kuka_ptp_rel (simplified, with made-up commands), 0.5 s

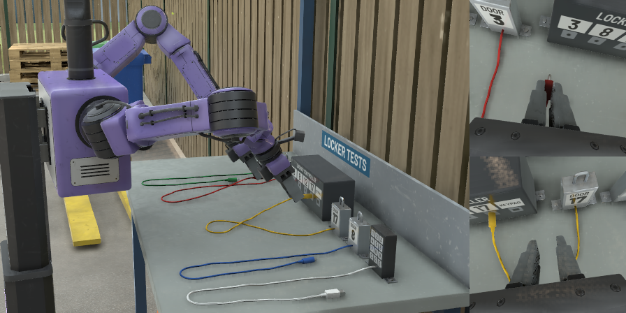R joints 112 49 59 118 41 75 63, 544 -181 974, 53 -5 -84, -9 -100 -1, 27. L joints 134 7 28 109 71 29 89, 563 96 947, 53 -6 -85, -11 -99 0, 11. Torso joints 777. Base. Camera -169 -1589 1506, 35 90 -27, 93 -36 0

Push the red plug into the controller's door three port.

R: PTP_REL {A1 6.77, A2 28.96, A3 -8.71, A4 10.93, A5 -3.57, A6 -3.06, A7 -19.30}
L: PTP_REL {A1 -6.13, A2 -2.66, A3 0.87, A4 -10.86, A5 8.47, A6 -0.18, A7 -10.08}
L: GRIP(0.0)
